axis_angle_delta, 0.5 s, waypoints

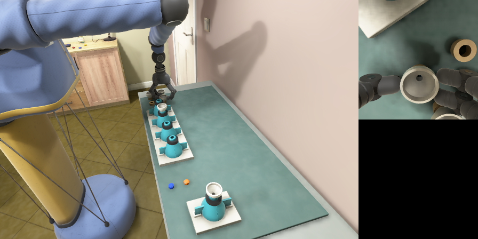R 593 184 40, 0 -1 -100, -87 50 -1, 43, tips 0 -33 159, 15 33 160, -15 32 160. Base. Camera 551 -953 668, 9 81 -58, 99 -16 -6

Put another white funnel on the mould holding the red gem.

position: 0.0 -0.1 -0.2; rotation: 0.19 -0.88 -0.43 0.1; gripper: 2.4; thumb: 0.0 0.6 -0.2; index: 0.0 -0.3 0.0; middle: 0.0 -0.3 -0.1
base: 0.0 0.0 0.0
